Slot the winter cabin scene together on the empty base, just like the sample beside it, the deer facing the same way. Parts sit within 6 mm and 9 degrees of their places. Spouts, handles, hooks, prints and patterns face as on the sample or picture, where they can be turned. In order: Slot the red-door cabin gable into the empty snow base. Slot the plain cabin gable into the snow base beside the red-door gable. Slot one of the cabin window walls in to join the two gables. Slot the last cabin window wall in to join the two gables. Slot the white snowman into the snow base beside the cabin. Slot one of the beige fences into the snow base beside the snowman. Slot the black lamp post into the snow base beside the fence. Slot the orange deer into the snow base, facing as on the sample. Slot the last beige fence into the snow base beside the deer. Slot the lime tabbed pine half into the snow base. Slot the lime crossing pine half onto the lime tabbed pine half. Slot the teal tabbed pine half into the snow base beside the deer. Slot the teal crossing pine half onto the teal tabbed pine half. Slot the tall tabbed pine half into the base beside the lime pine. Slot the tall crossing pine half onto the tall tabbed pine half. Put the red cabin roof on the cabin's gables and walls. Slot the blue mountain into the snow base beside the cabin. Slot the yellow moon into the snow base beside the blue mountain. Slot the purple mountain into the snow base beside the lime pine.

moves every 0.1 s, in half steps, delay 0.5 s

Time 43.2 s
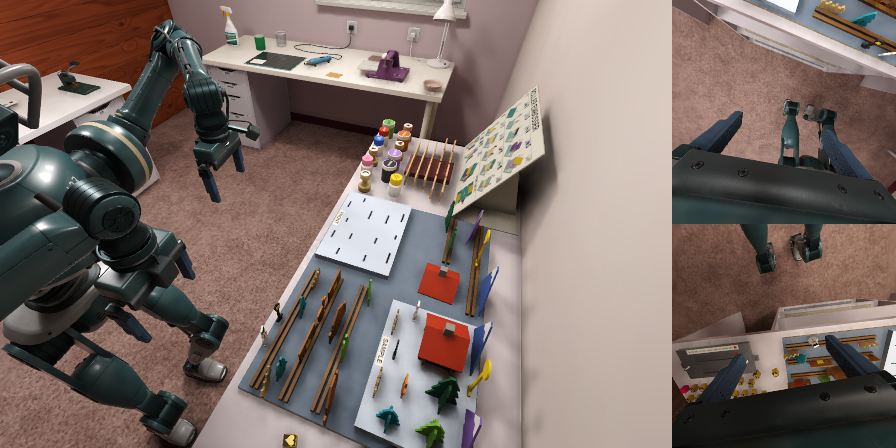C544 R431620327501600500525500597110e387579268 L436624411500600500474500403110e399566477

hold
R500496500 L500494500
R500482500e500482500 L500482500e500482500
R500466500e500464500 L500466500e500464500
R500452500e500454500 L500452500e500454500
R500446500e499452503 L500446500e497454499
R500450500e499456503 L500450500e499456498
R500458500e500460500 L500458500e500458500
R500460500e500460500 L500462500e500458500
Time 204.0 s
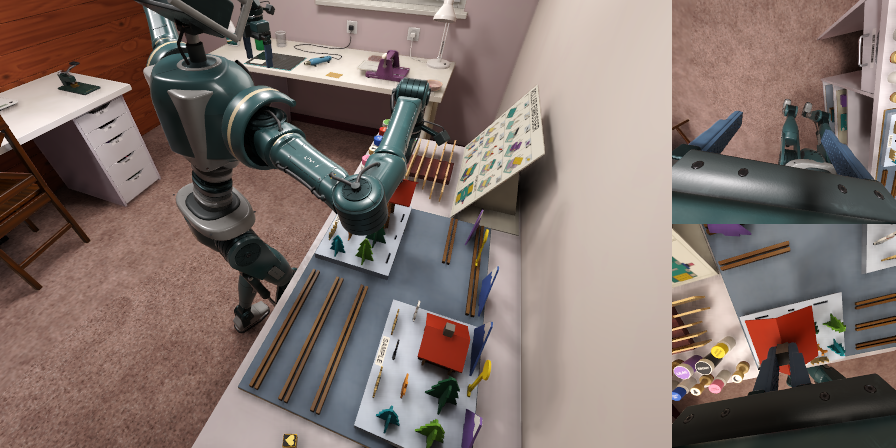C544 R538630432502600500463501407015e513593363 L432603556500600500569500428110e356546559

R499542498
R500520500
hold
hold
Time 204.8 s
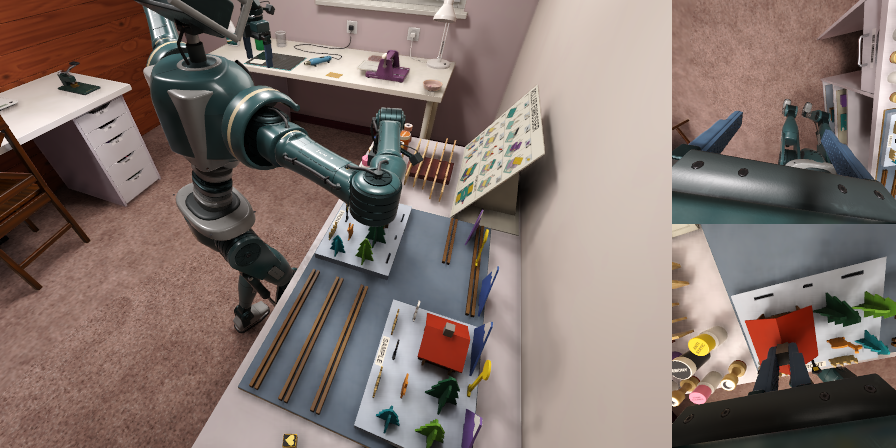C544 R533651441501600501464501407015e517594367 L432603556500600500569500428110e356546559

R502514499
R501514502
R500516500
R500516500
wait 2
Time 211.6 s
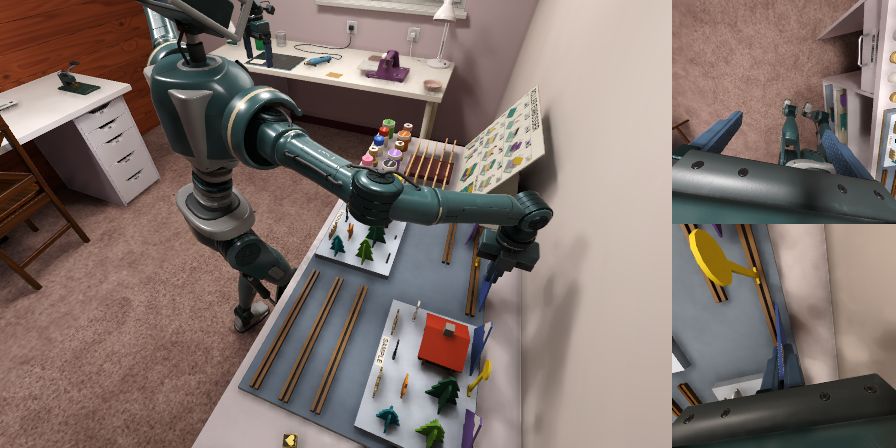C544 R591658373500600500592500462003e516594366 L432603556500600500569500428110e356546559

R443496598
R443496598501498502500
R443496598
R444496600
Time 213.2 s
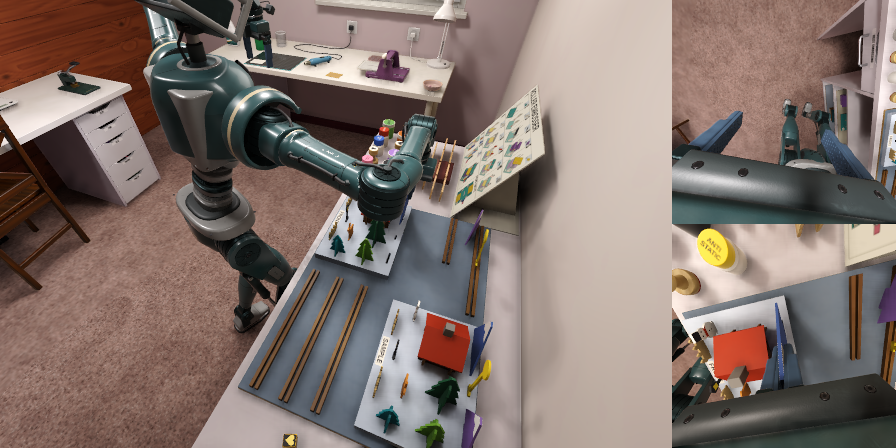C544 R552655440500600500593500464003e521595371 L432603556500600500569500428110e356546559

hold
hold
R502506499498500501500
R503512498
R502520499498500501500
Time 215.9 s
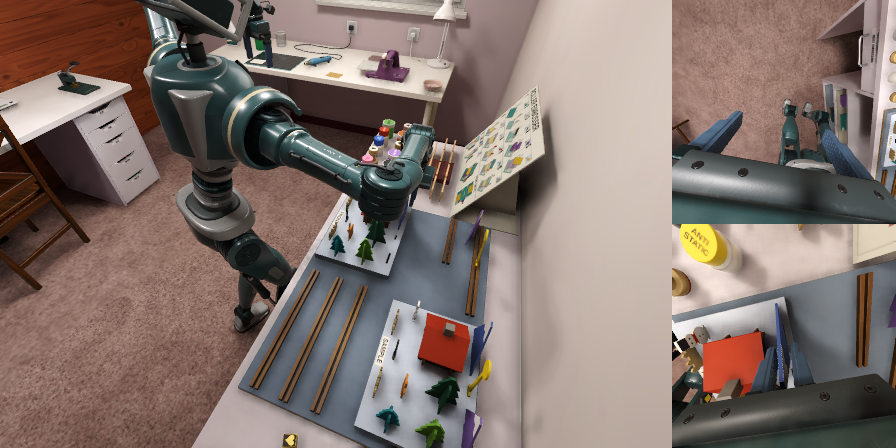C544 R552661440500600500593500464019e522596372 L432603556500600500569500428110e356546559

R502418499
R507426496
R515446486500500500506
R536470466
R557486447
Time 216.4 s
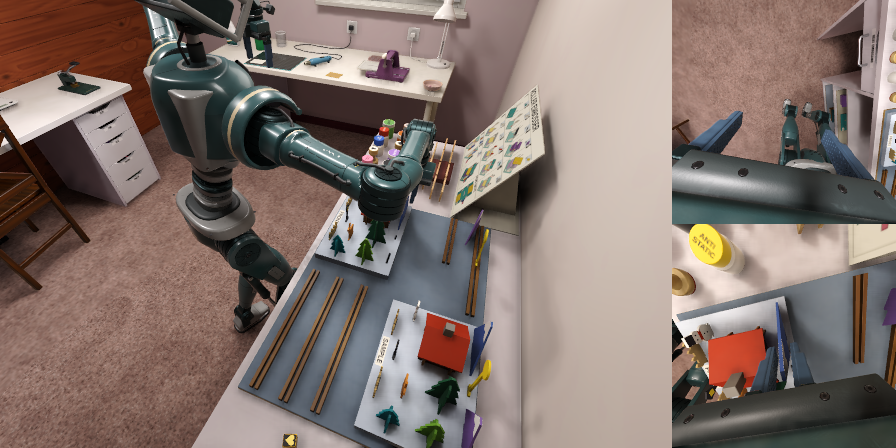C544 R552655440500600500593500464019e521595371 L432603556500600500569500428110e356546559

R570498434
R576504425
R578508424
R578508424
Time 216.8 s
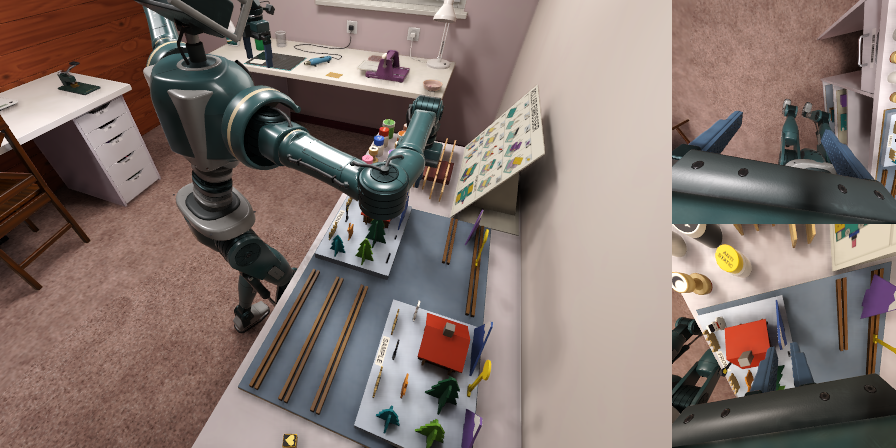C544 R554641438500600500593500464024e521594370 L432603556500600500569500428110e356546559

R578506424
R578506424
R577506427
R570508434
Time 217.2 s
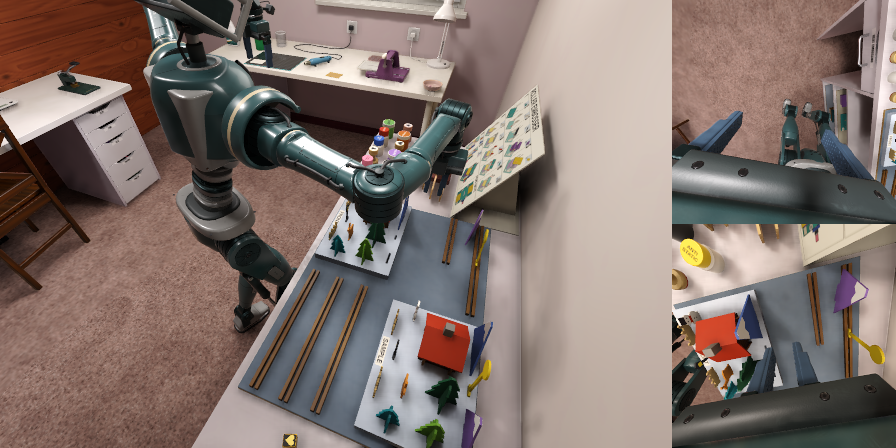C544 R569641423500600501593500464025e519593368 L432603556500600500569500428110e356546559

R551512453
R532514471e511496514 Le500500500
R516508488
R507500496
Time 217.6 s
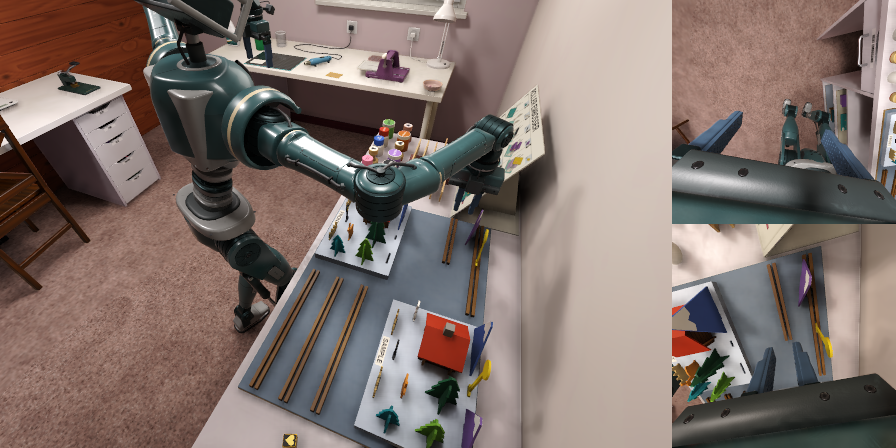C544 R585642407500600501593501464025e521594371 L432603556500600500569500428110e356546559

R500502500
hold
hold
hold
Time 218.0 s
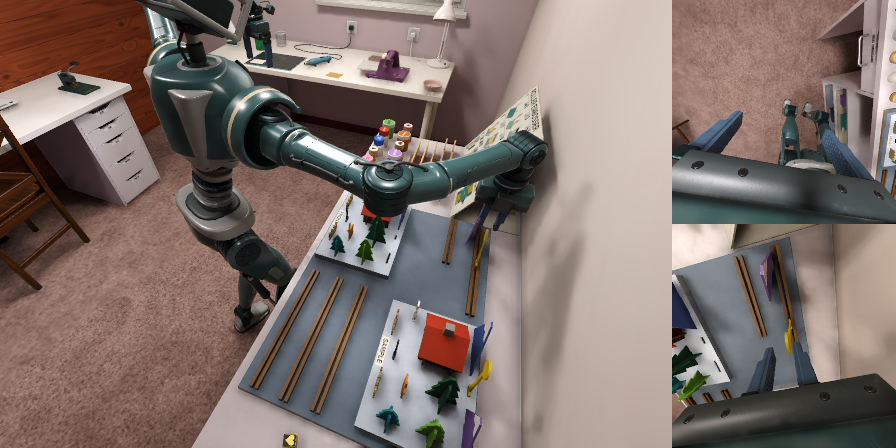C544 R595644398500600501593501464025e524594375 L432603556500600500569500428110e356546559

R498514501
R499530498
R499546498502498499500
R500554500
R500556500
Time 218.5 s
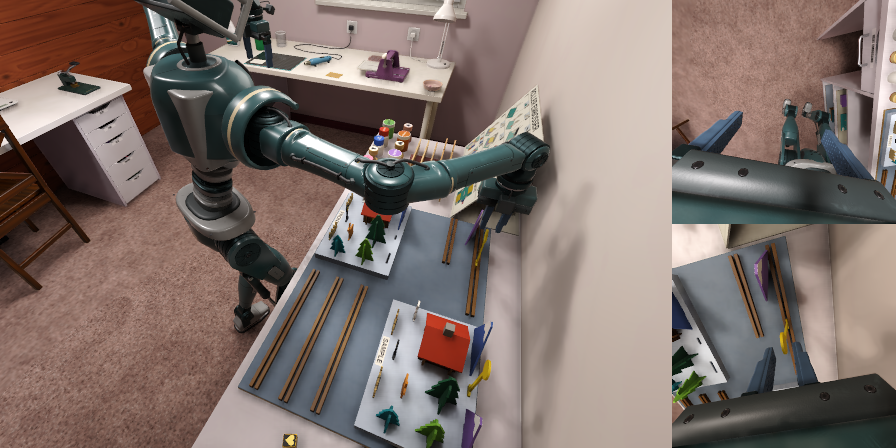C544 R595644398500600500593500464025e524594375 L432603556500600500569500428110e356546559

R500552500
R500538500
R500524500
R508512498
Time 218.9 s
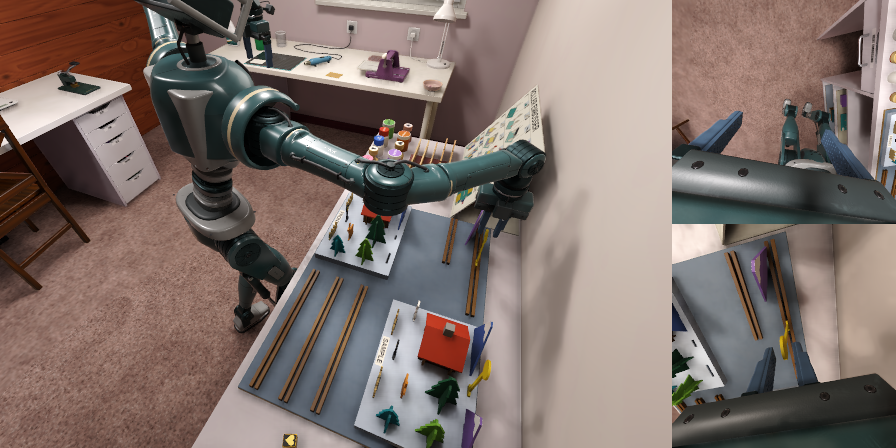C544 R595652398501600501594500465025e524595374 L432603556500600500569500428110e356546559

R514504496
hold
R503500498
hold
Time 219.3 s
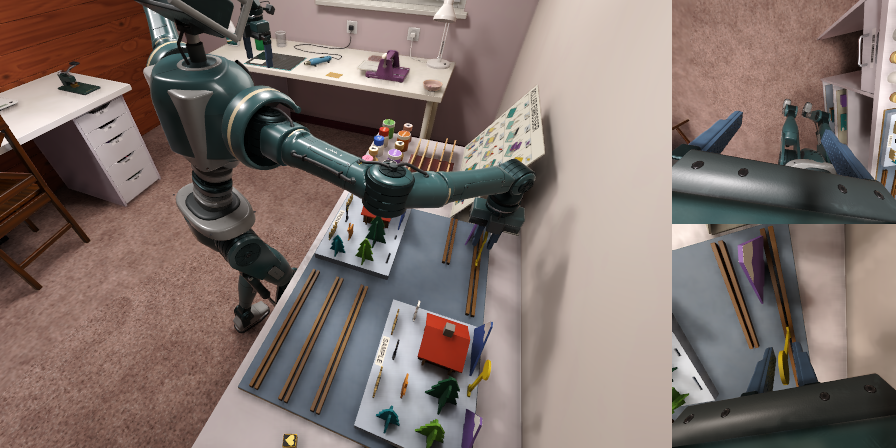C544 R595661398501600501594500465025e524596375 L432603556500600500569500428110e356546559

R500500500500500500475
hold
hold
hold
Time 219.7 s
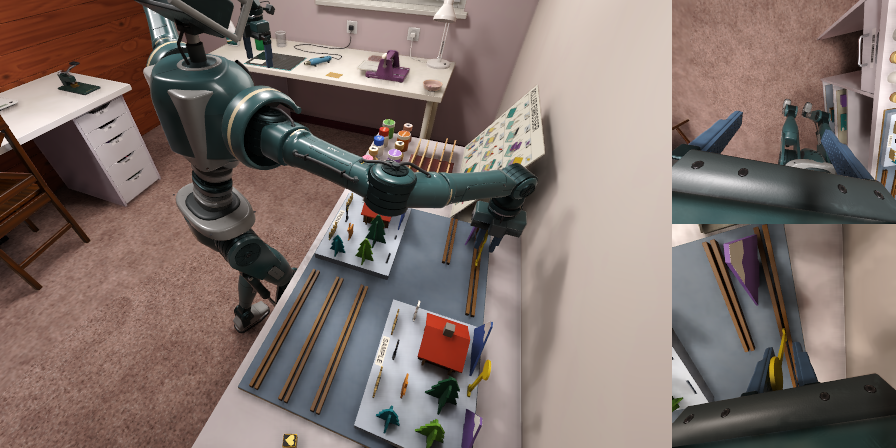C544 R597662397501600501594500465025e525597376 L432603556500600500569500428110e356546559

hold
hold
hold
hold
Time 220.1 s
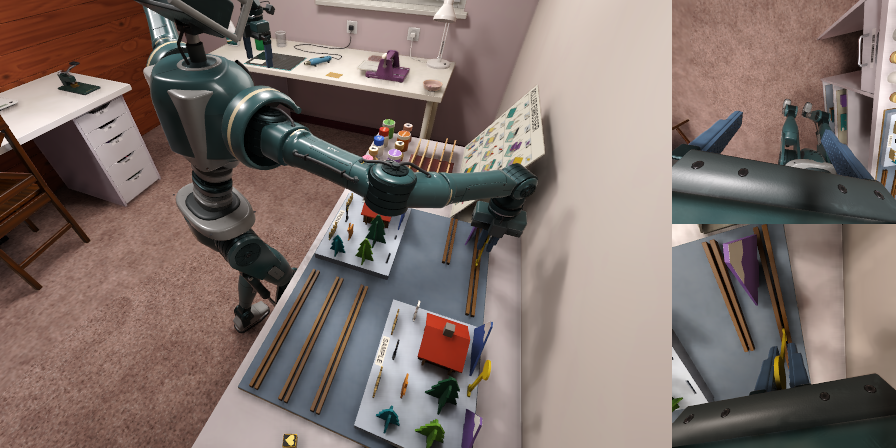C544 R597662397501600501594500465004e525597376 L432603556500600500569500428110e356546559

R497482502
R490466504
R466462514
R438468526
R416480535
R403488541501502502500
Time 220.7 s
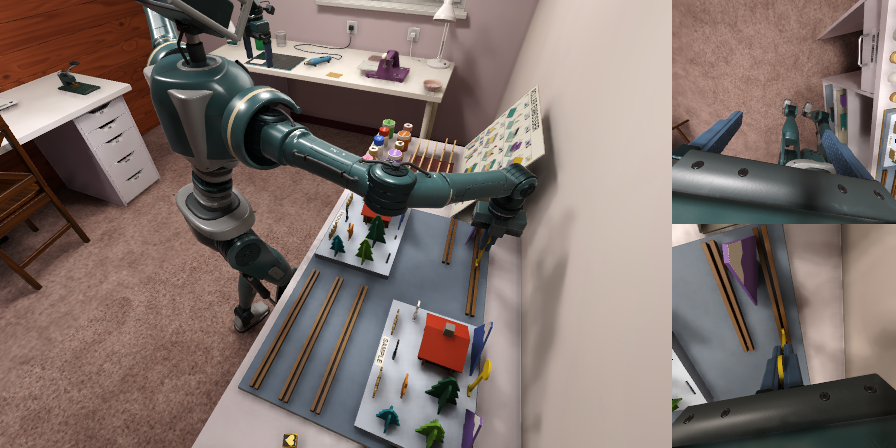C544 R597662397501600501594499465003e525597376 L432603556500600500569500428110e356546559

R395492543
R395494543
R394494546
R396494545e468498475
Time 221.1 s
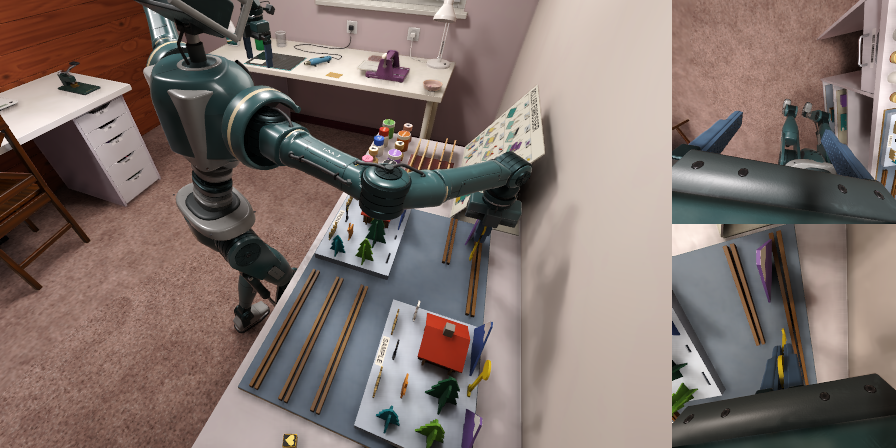C544 R588655401501600501594499465003e518594368 L432603556500600500569500428110e356546559

R399496543
R410500536
R438508526
R464514515
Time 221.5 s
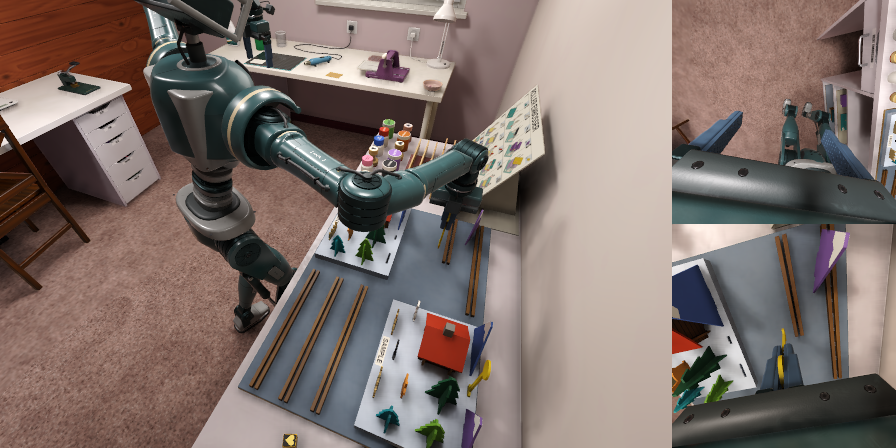C544 R567653410501600501593499464003e509591360 L432603556500600500569500428110e356546559

R485512507
hold
hold
hold
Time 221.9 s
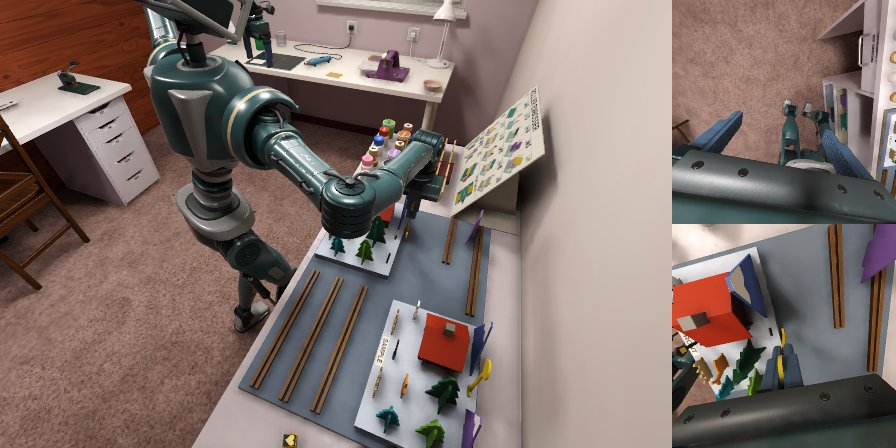C544 R547653418501600501593499464003e504591356 L432603556500600500569500428110e356546559

hold
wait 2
R500506500
R502512499
R502520499
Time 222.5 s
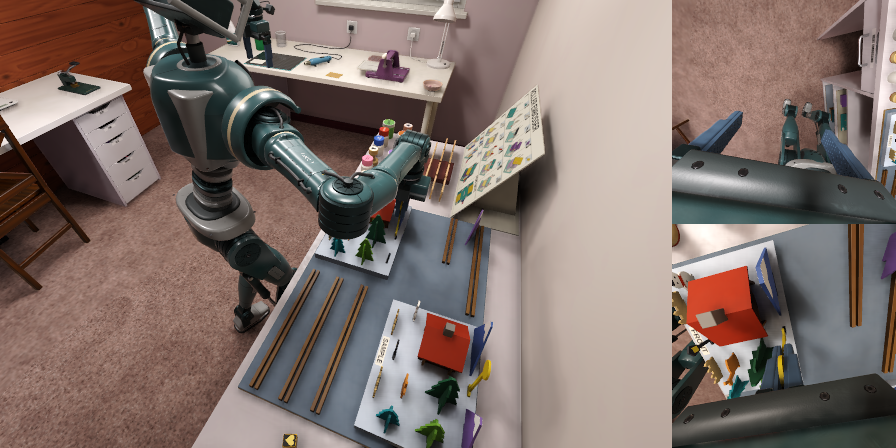C544 R544655420500600501593500464003e504591356 L432603556500600500569500428110e356546558

R500524500
R499526498
R500526500
R500518500
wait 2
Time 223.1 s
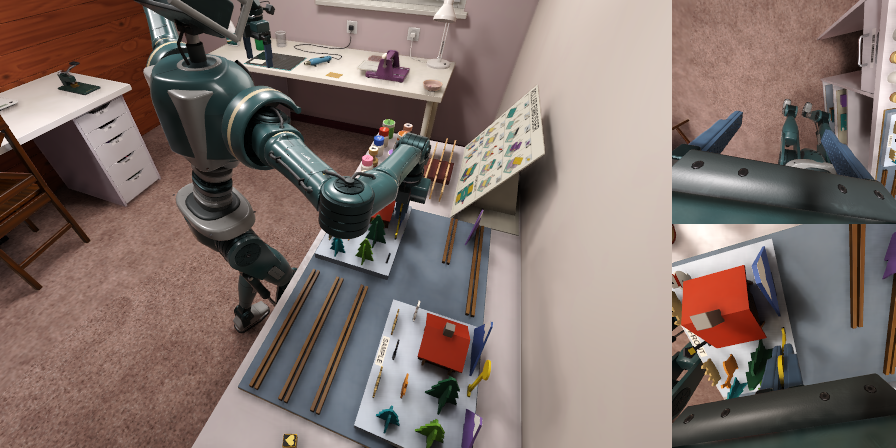C544 R544658419500600501593500464003e505591356 L432603556500600500569500428110e356546559

hold
R500508500
R500502500500500500516
hold
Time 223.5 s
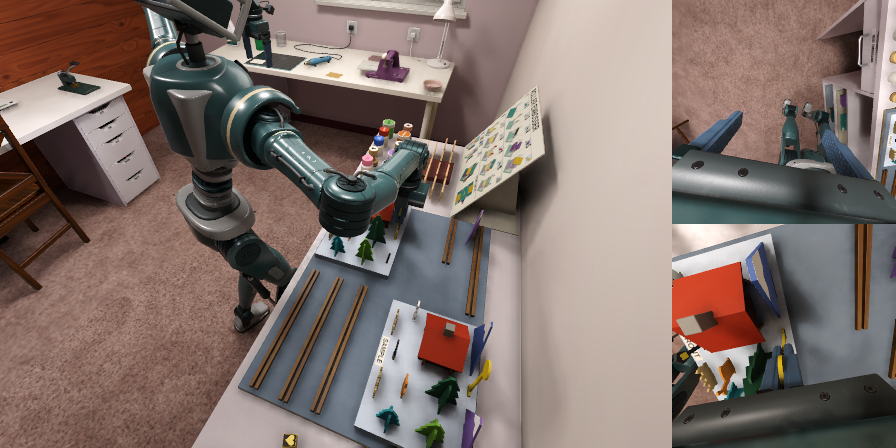C544 R544660419501600501593499464003e505591357 L432603556500600500569500428110e356546559

R500500500
hold
hold
hold
hold
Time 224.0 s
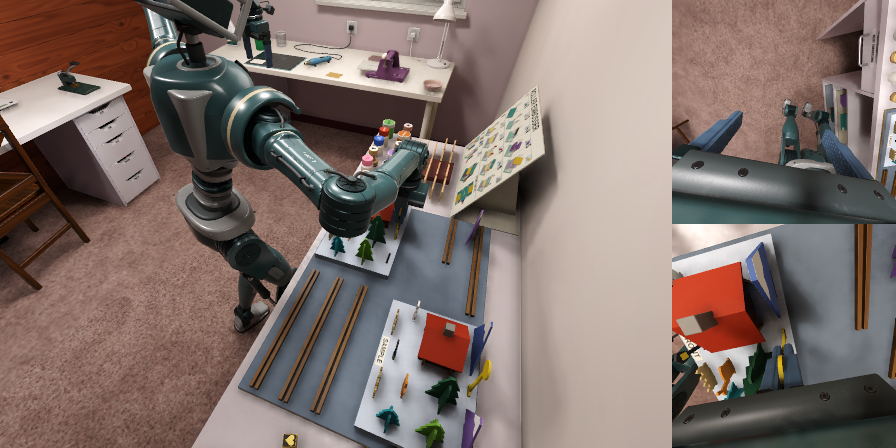C544 R544660419501600501593500464003e505591357 L432603556500600500569500428110e356546559

hold
hold
hold
R500480500
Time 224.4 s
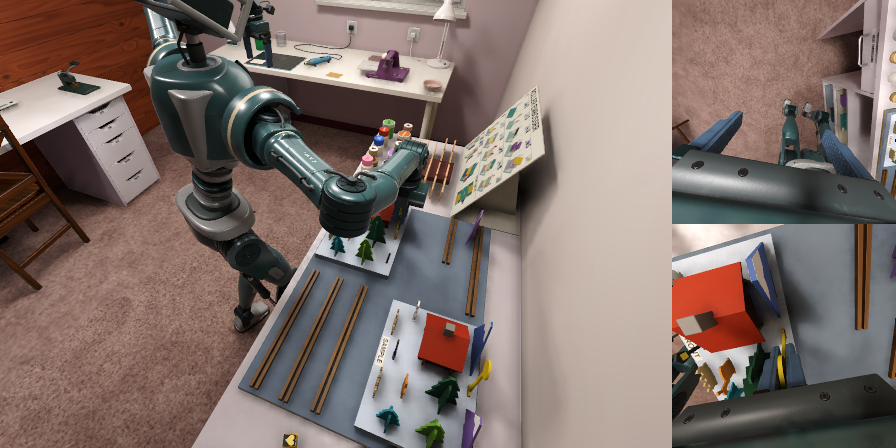C544 R544660419501600501593500464017e505591357 L432603556500600500569500428110e356546558

R500456500
R500430500e491506494
R500416500500502500500e496510498
R505424501500510500500
R513448502500520500500
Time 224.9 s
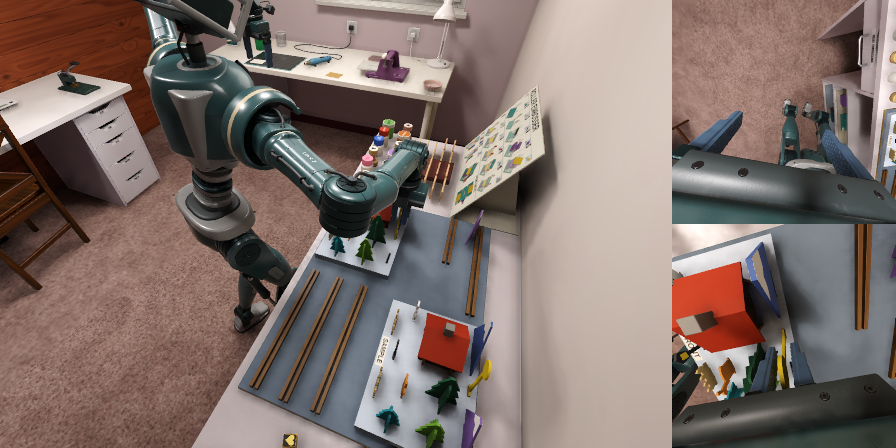C544 R544659419501600501593500464019e505591356 L432603556500600500569500428110e356546558

R525474503498540501500
R537490503498560501500
R542502503500572500500
R542508503500574500500
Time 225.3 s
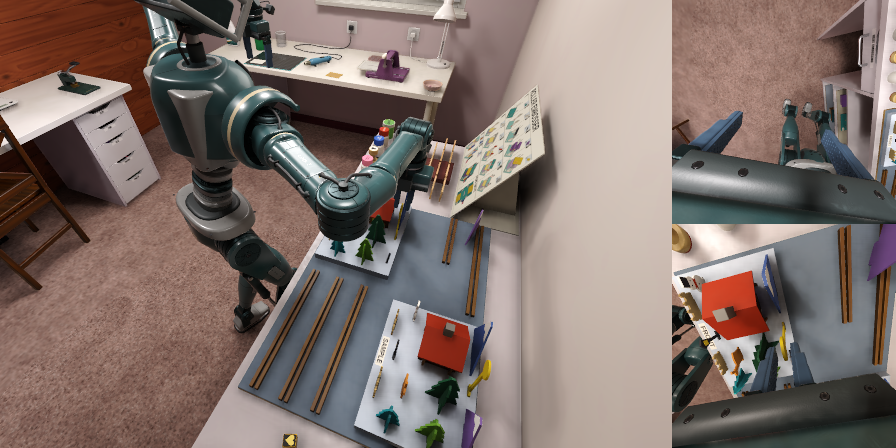C544 R545643419501600501592499461019e504592356 L432603556500600500569500428110e356546559

R543510504500574500500
R544510503500574500500
R544510503502574499500
R542510503500572500500
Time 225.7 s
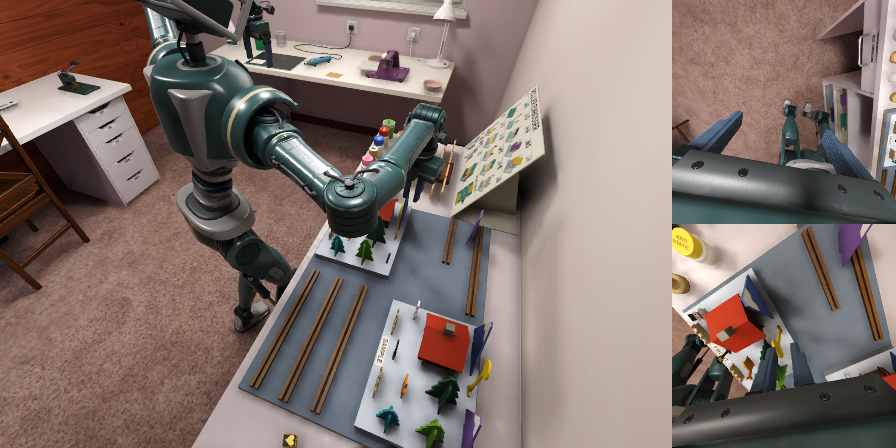C544 R551640420501600501571500429019e508592359 L432603556500600500569500428110e356546559

R542508503500574500500
R543508504500574500500
R543510504500574500500
R543510504500574500500
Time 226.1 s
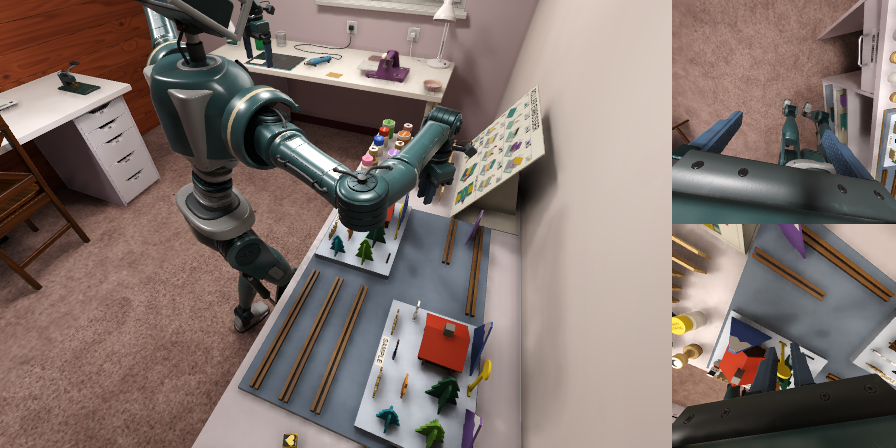C544 R560642421500600501524501403019e513592362 L432603556500600500569500428110e356546559

R543508502499572498500
R543508502499572498500
R543510504500574500500
R543510504500574500500
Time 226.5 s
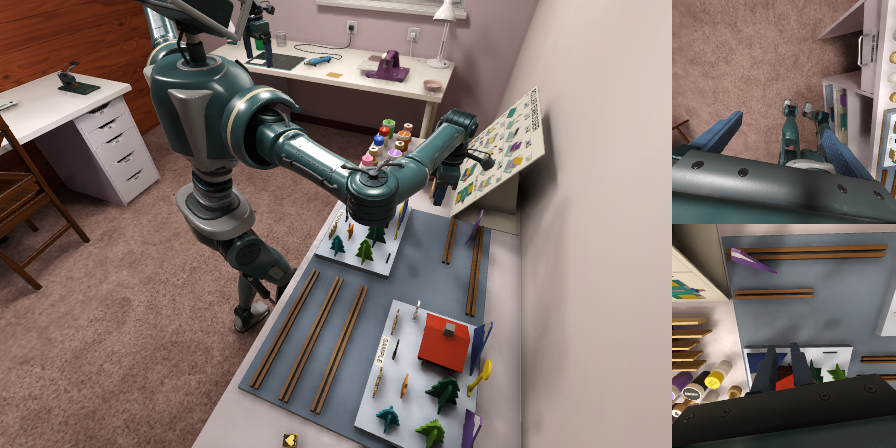C544 R569643422500600501471501404019e517593367 L432603556500600500569500428110e356546559

R542510503500572500500
R542508503500572500500
R544508503500574500500e522502529
R544510503499574498500e522500531
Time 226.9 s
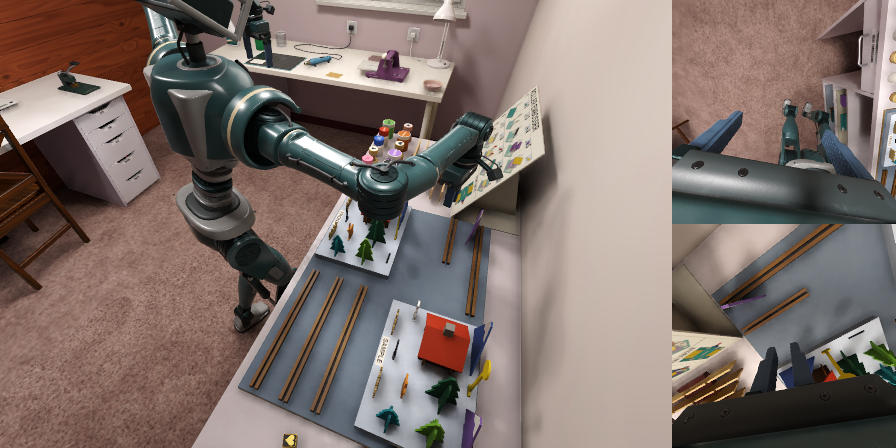C544 R578645422500600501426501433019e522595372 L432603556500600500569500428110e356546559

R544508503499574498500
R543510504500574500500
R543510504500574500500
R542512503500570500500
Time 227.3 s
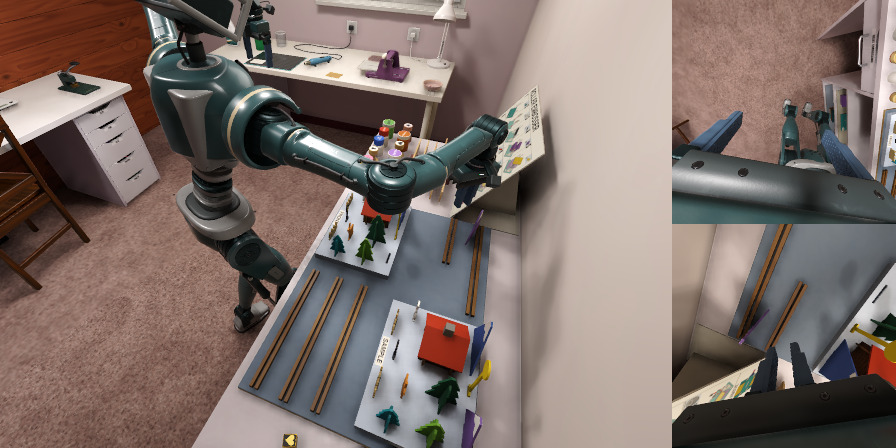C544 R587647423500600501402500480019e527596378 L432603556500600500569500428110e356546559

R532514502500556500500
R522516501499540498500
R513510502499520498500
hold
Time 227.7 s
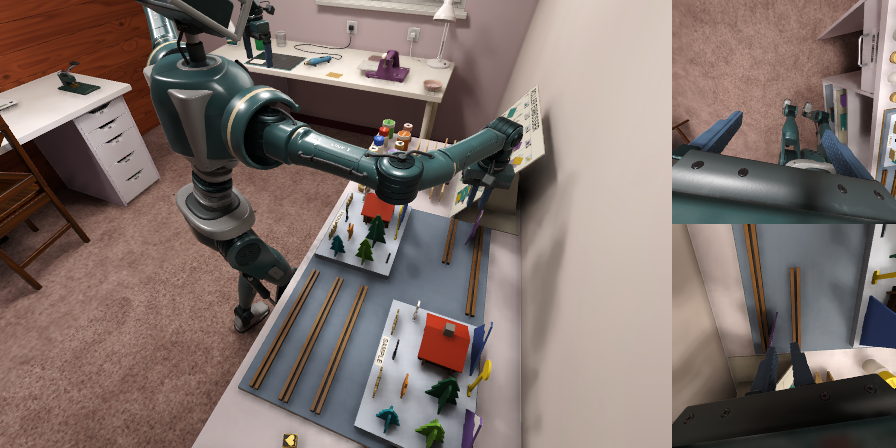C544 R597649424500600501406500534019e531597386 L432603556500600500569500428110e356546559

R500500500500500500500
hold
hold
hold
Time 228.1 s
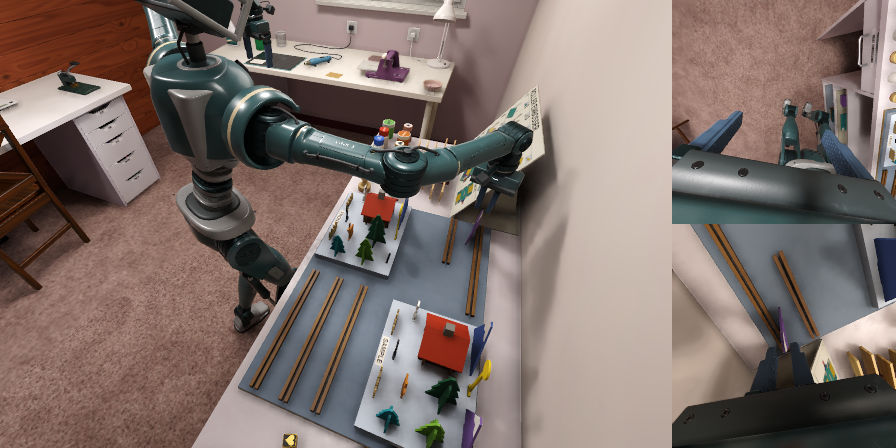C544 R602652424500600501421500561019e534598392 L432603556500600500569500428110e356546559

R500518500
R500538500
R498556501
R498560501
R500552500
R500534500
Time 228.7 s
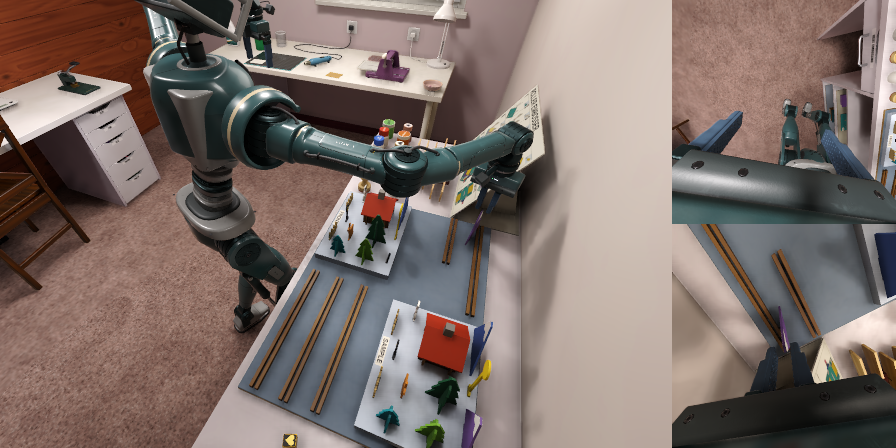C544 R602652424500600501421500561019e534599392 L432603556500600500569500428110e356546559

R500516500
hold
hold
R500500500502500499481
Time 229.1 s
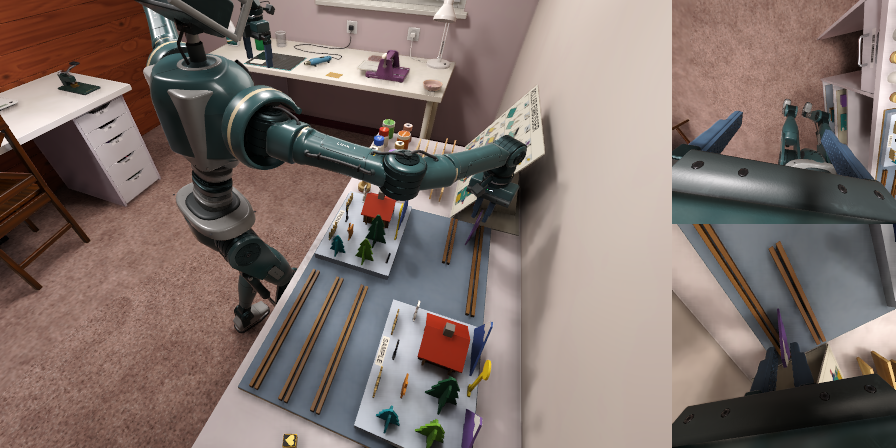C544 R602664424500600501421500561019e534602393 L432603556500600500569500428110e356546559

hold
R500500500500500500500
hold
hold
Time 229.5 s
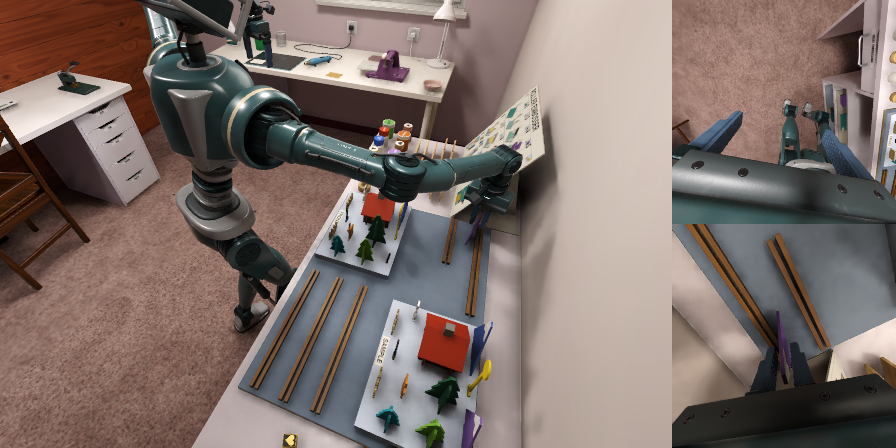C544 R602667424500600501421500561019e534603393 L432603556500600500569500428110e356546559

hold
R497482499
R491464496
R468462487500496500500
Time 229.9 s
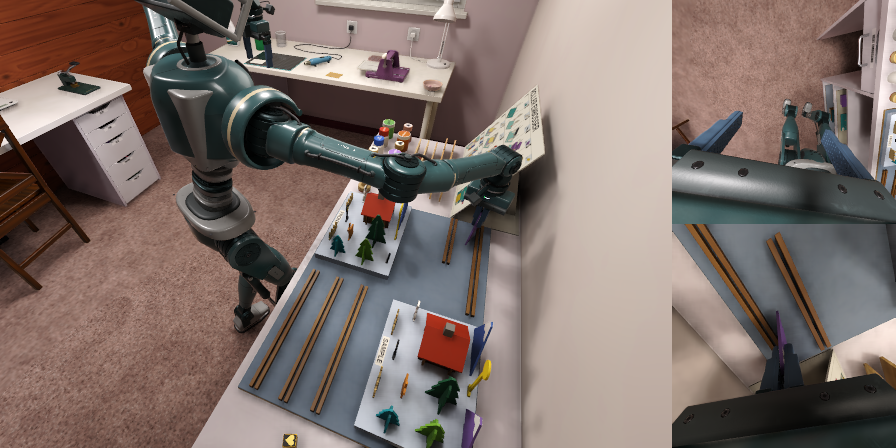C544 R602667424501600501421500561003e534603393 L432603556500600500569500428110e356546559

R442472477500492500500
R415484468500490500500
R397490462501488502500
R389496460501486502500
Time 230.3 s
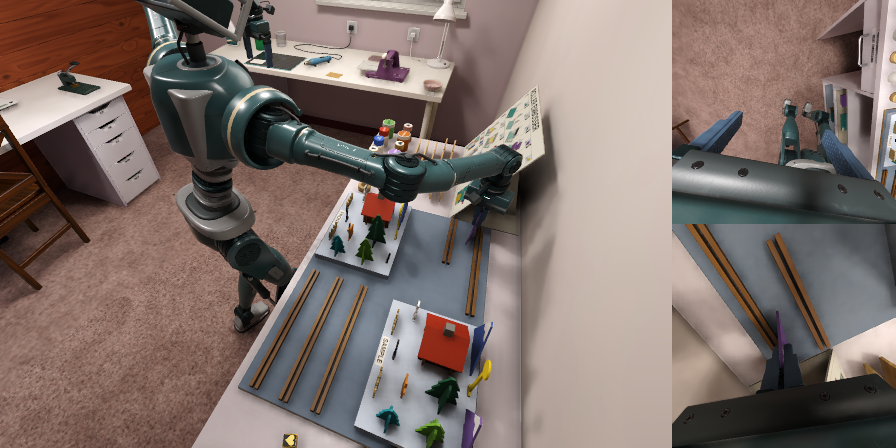C544 R601665424501600501421500561003e533602391 L432603556500600500569500428110e356546559

R389498460501486502500
R390498462499486503500e425472426
R389496460499486503500
R389496460501486502500
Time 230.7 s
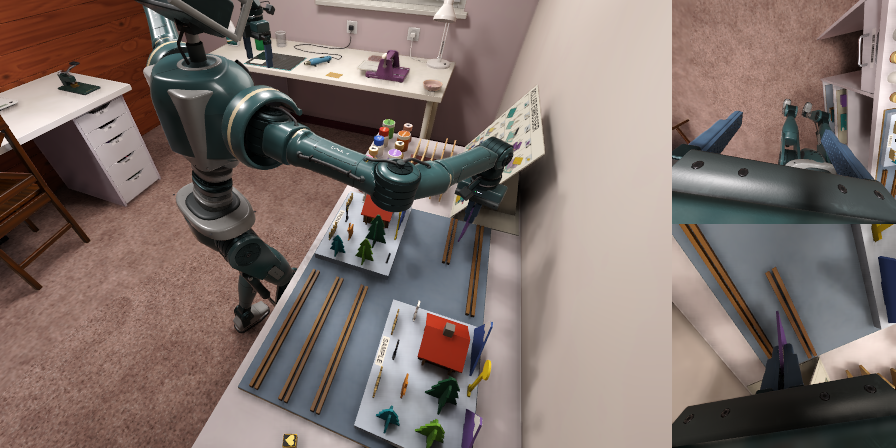C544 R588659419502600501417501556003e523597374 L432603556500600500569500428110e356546559

R392498461501486502500
R398498464501486502500e413474457
R410500468500488500500e418482466
R437508477e444484481
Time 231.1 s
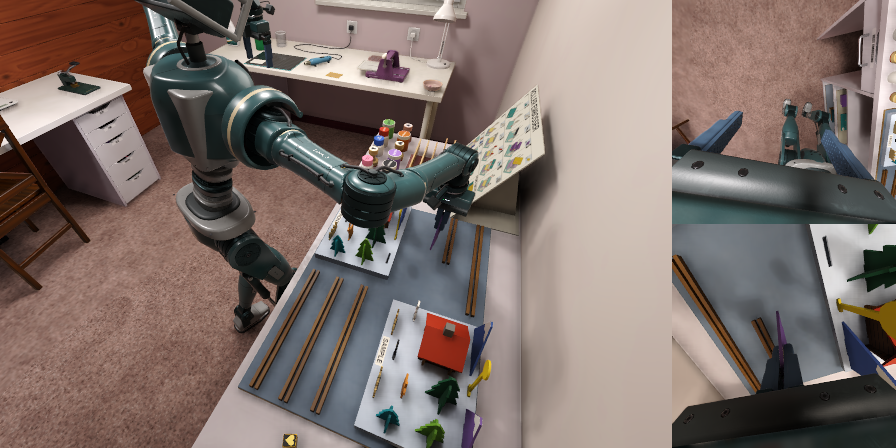C544 R565659411502600501412501547003e508590358 L432603556500600500569500428110e356546559

R464514487501496502500e473488493
R484512493e489496497
hold
hold
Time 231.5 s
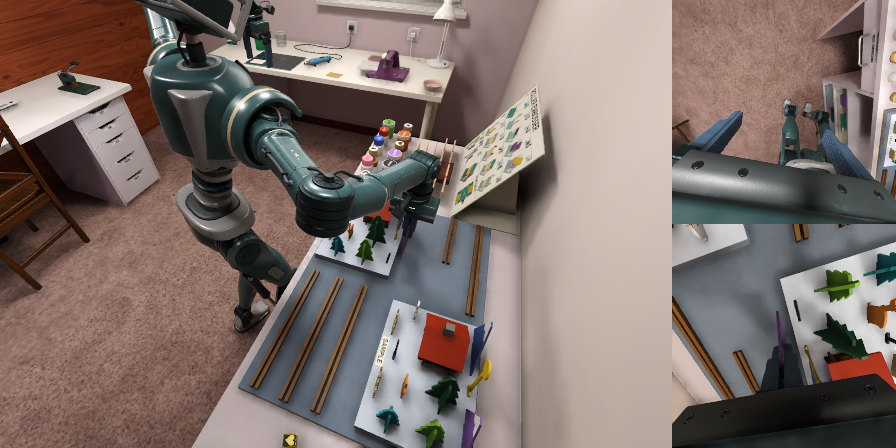C544 R543658403502600501408501538003e489585349 L432603556500600500569500428110e356546559

hold
hold
R505502497498500501500
R509506495
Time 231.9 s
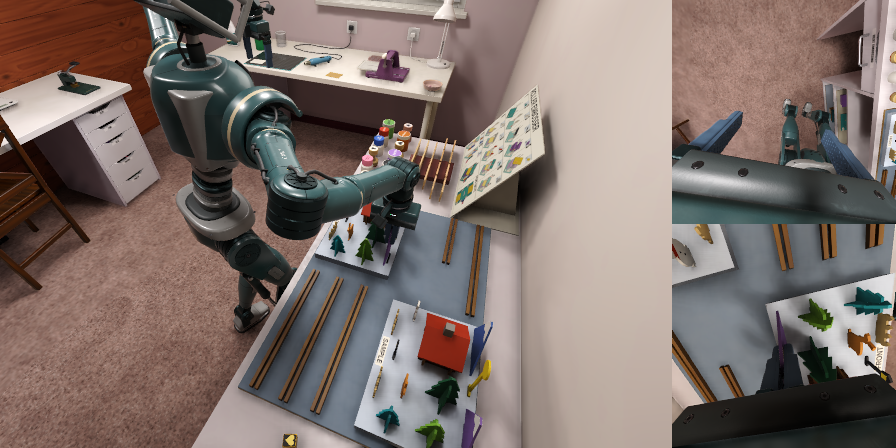C544 R536660400501600501407500536003e485583348 L432603556500600500569500428110e356546558

R507508496
R502508499
R499514498
R497522499
R500526500
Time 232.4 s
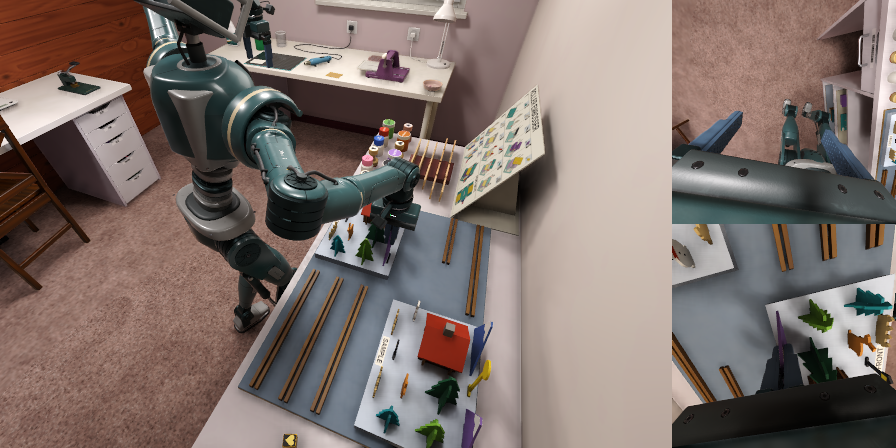C544 R536661400501600501407500536003e486583348 L432603556500600500569500428110e356546558

R502532499
R502518499
hold
hold
